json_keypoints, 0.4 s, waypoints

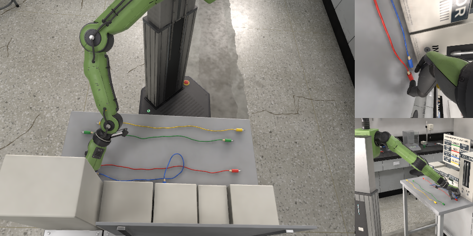R 196 -732 14, -44 -49 -75, 75 -67 0, 15, tips 17 26 106, 17 68 107, 6 44 74, -10 40 66. Base. Camera 601 -743 1008, -28 37 -88, 69 72 9
{"arm": {"points": [248.7, -673.3, 104.3, 183.3, -720.8, 14.0, 209.3, -744.0, 14.0], "thumb": [17.3, 26.1, 106.5], "index": [17.1, 68.1, 107.3], "middle": [6.2, 43.7, 74.3], "ring": [-10.1, 39.9, 66.0]}, "base": [0.0, 0.0, 0.000]}

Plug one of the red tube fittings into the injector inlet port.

{"arm": {"points": [256.3, -679.9, 87.8, 184.5, -716.6, -2.8, 207.1, -743.8, -2.8], "thumb": [17.0, 26.4, 106.8], "index": [17.1, 67.1, 108.3], "middle": [6.2, 43.8, 74.1], "ring": [-10.2, 39.9, 66.2]}}
